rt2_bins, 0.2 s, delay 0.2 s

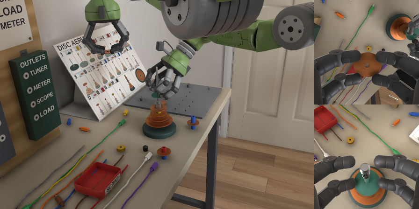R 596 -53 143, 21 67 -71, 95 -30 0, 23, tips 18 -22 130, 18 17 129, -18 24 131, -18 -24 131. L 655 55 280, 0 0 -100, -56 -83 0, 18, tips 18 18 131, 18 -15 131, -18 -14 131, -18 15 130. Base. Camera -74 488 520, 69 -57 -44, -65 -76 -4

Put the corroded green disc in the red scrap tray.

0 128 128 144 128 128 128 209 128 128 128 128 128 128 128 128 128 128 128 128 128 128 128 128 128 128 250 128 128 128 128 128 128 128 128 128 128 128 128 128 128 128
